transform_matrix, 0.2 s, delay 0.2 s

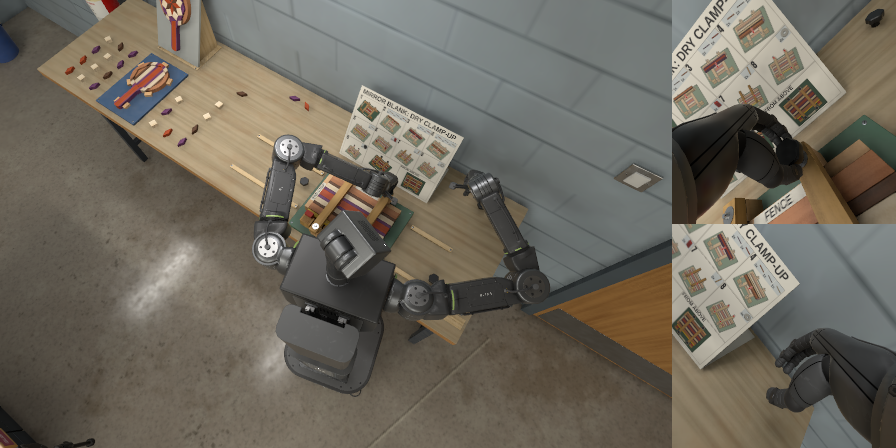R 523 -290 231, -1 0 -100, 100 0 -1, 27, tips 12 20 104, 20 59 105, 5 59 105, -8 34 56, -18 33 50. L 493 -41 110, -1 -1 -100, -96 27 0, 29, tips 13 -18 104, 20 -60 105, 5 -60 105, -9 -36 47, -18 -35 42. Base. Camera -200 -89 1355, 37 14 -92, 34 -94 0
right matrix: 0.000 1.000 -0.007 0.523 1.000 0.000 0.002 -0.290 0.002 -0.007 -1.000 0.231; gripper: 0.027; thumb: 0.012 0.020 0.104; index: 0.020 0.059 0.105; middle: 0.005 0.059 0.105; ring: -0.008 0.034 0.056; little: -0.018 0.033 0.050
left matrix: -0.275 -0.962 -0.006 0.493 -0.961 0.275 -0.012 -0.041 0.014 0.002 -1.000 0.110; gripper: 0.029; thumb: 0.013 -0.018 0.104; index: 0.020 -0.060 0.105; middle: 0.005 -0.060 0.105; ring: -0.009 -0.036 0.047; little: -0.018 -0.035 0.042
base: 0.000 0.000 0.000

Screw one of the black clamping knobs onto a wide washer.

right matrix: 0.000 1.000 -0.006 0.523 1.000 0.000 0.001 -0.290 0.001 -0.006 -1.000 0.231; gripper: 0.026; thumb: 0.013 0.020 0.104
left matrix: -0.892 -0.451 -0.009 0.494 -0.451 0.892 -0.006 -0.040 0.011 -0.001 -1.000 0.108; gripper: 0.014; thumb: 0.014 -0.034 0.101; index: 0.019 -0.053 0.104; middle: 0.005 -0.053 0.103; ring: -0.009 -0.036 0.046; little: -0.018 -0.034 0.043
